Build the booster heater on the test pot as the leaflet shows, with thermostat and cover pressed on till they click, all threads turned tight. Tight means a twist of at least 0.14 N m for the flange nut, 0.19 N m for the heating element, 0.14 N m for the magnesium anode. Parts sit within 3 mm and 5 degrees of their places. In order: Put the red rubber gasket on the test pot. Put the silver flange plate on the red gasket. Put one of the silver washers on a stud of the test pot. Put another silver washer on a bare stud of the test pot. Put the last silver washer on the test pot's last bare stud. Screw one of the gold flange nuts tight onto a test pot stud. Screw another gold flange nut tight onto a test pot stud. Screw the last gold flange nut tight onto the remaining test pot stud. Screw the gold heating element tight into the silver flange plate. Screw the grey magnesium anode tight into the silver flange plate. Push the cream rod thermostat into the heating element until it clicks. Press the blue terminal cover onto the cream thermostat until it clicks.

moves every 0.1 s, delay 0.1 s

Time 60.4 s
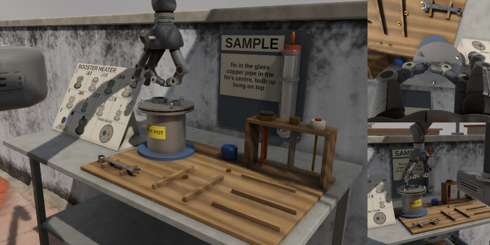C515 R479539499500600500418500558007t500481658i530601674m500512660r470600673e456411423

R456515533500499500500
R467521525500499500500
R482524513
R495519503501499500500
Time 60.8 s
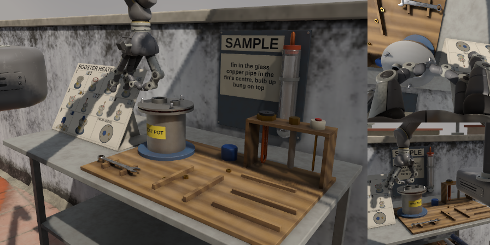C515 R465547510500600499418501557007t500481658i530601674m500512660r470600673e452418433

R500508499
hold
R500499500
hold
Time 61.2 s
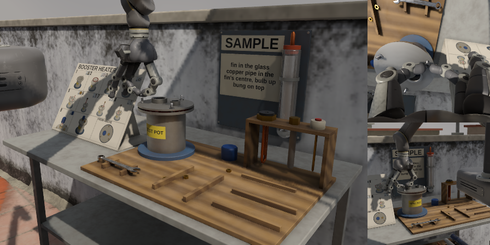C515 R464550510500600500417500556007t500481658i530601674m500512660r470600673e452419434

R501501500
R501504501
R501506501
R500507501
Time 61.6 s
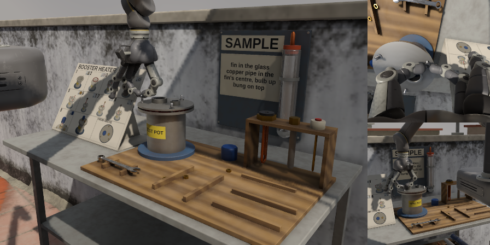C515 R465551510500600500417500556007t500481658i530601674m500512660r470600673e453420434

R500505500
hold
hold
hold
R500504500
